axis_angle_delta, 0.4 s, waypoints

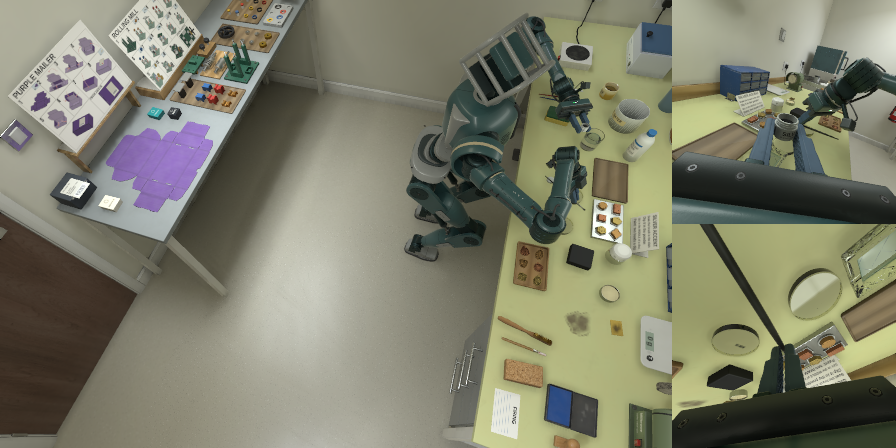R 429 -160 875, 48 -15 -86, 45 89 10, 5. L 401 85 975, 43 -90 -6, -90 -43 0, 24. Base. Camera -57 -1132 2184, -22 42 -88, 94 32 -8

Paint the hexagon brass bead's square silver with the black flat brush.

right position: -0.4 -1.0 0.9; rotation: 0.69 0.48 -0.54 17.3; gripper: 0.0
left position: 0.0 0.0 0.0; gripper: 0.0
base: 0.0 0.0 0.0
